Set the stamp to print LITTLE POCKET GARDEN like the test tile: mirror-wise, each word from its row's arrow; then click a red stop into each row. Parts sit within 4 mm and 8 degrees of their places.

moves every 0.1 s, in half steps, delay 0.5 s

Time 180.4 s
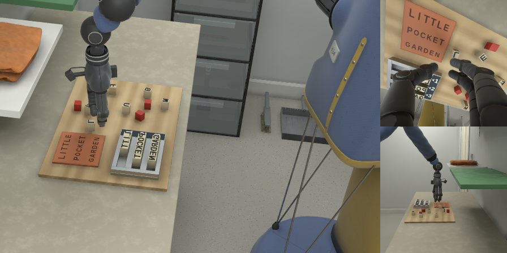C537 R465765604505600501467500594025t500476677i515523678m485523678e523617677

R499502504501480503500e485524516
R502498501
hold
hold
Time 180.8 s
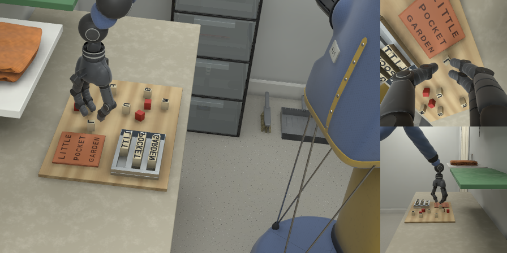C537 R461767610501600500417501555025t500476677i515523678m485523678e522619683

R501506498
R501512498e484528505
R503520499e477538512
R502522501e479538512
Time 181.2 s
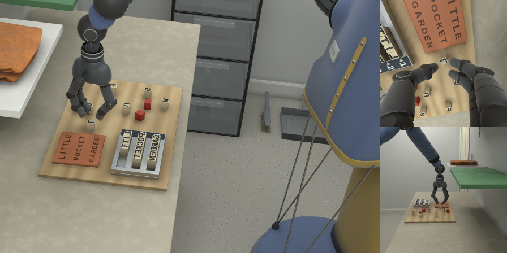C537 R459769611500600500408500539025t500476677i515523678m485523678e519624688

R502520501
R503512499
hold
R503500499
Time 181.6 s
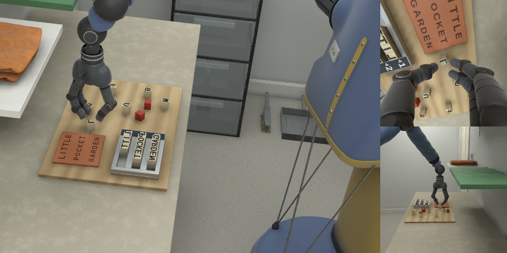C537 R459770611500600500408500539025t500476677i515523678m485523678e517626689

hold
hold
Rt500505500i500496500m500497500
Rt500506500i500495500m500496500
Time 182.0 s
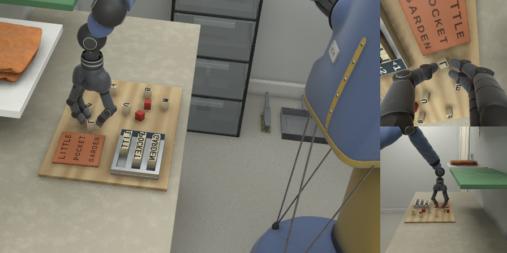C537 R459775612500600500408500539025t500476677i515523678m485523678e515630690

Ri500495500
Ri500496500m500496500
Rt500503499i500498499m500499500
Rt500506497i500496498m500498499
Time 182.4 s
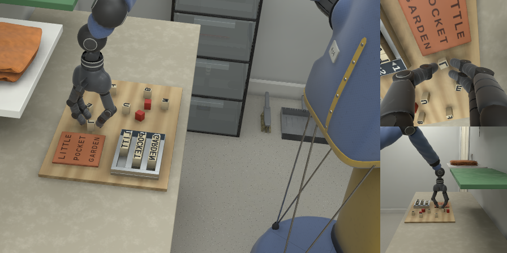C537 R459775612500600500408500539025t500476677i515523678m485523678e515631690

R503494499t500508496i500494497m500497498
R503480499t500507497i500494498
R503462499500502500500i500492497m500497499
R505444497500506500500
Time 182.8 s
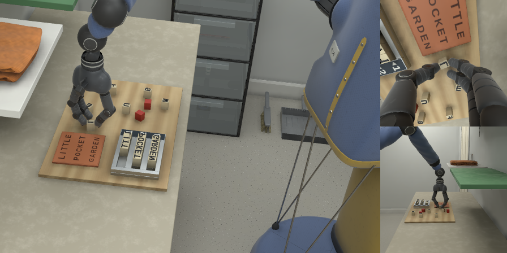C537 R459775612500600500408500539016t500480677i515520679m485518678e515631690

R506438494501514498500m500499500
R511452485501534498500i500492498e495508509
R514474475501556496500e476540516
R518492470502578494500
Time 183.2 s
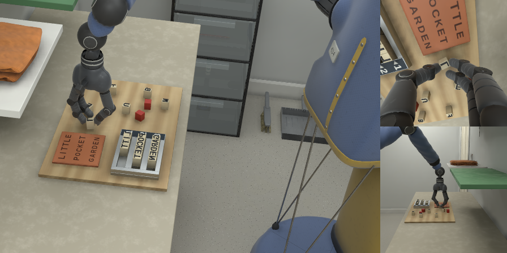C537 R459773612500600500408500539013t500483675i515521678m485516676e515630690

R521498465502592494500
R527498460502596494500
R527496460504596495500
R524498463504592495500
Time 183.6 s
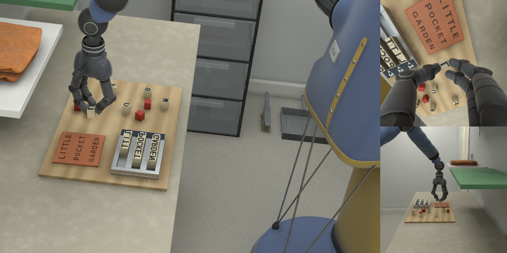C537 R461762609501600500416501555012t500483675i515521678m485514676e517626693

R521498465506586495500e485532481
R521498467506586494500e491518474
R524498463506590494500e489524476
R524498462508594494500e483536480
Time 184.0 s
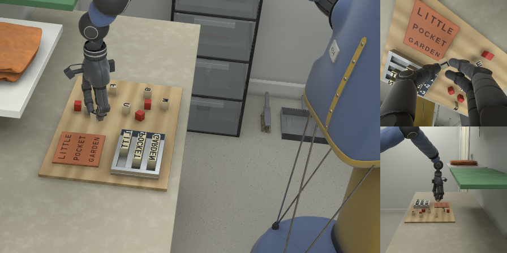C537 R465762602505600499468502595012t500483675i515521678m485514676e512635694

R524498462510596495500e482542478
R525498462511598493500e482542476
R525498462511598493500e484542476
R524498462513596493500t500505499i500491497e485540474
